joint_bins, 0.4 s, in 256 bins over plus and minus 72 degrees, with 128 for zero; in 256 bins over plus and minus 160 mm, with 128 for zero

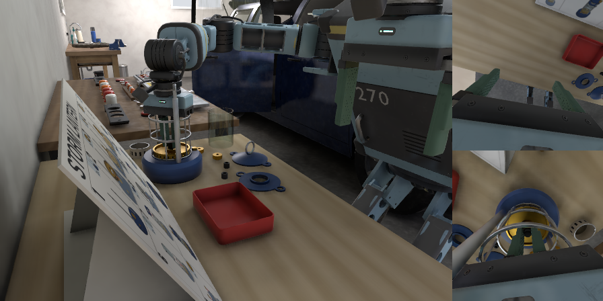R joints 126 41 -102 87 -85 83 4, 575 -253 82, 0 0 -100, 66 -75 0, 16. L joints 130 49 -79 107 -77 106 -119, 476 242 238, 0 0 -100, 0 -100 0, 110. Torso joints 372. Base. Camera 810 469 349, -44 -82 -36, -88 48 0

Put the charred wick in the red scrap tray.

130 128 129 128 130 131 128 0 128 128 128 128 128 128 128 255 128 128 128 128
